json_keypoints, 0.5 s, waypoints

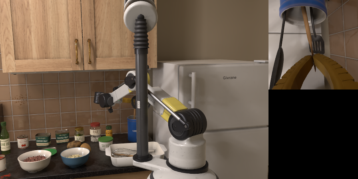R 524 607 274, 90 -39 -20, 37 92 -13, 0. Camera -989 -427 625, 82 55 -15, 56 -83 -2
{"arm": {"points": [416.2, 653.5, 297.0, 520.6, 597.7, 274.9, 528.1, 616.5, 272.3]}}

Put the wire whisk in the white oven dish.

{"arm": {"points": [376.9, 652.1, 282.0, 487.5, 604.5, 277.1, 493.8, 623.7, 275.0]}}
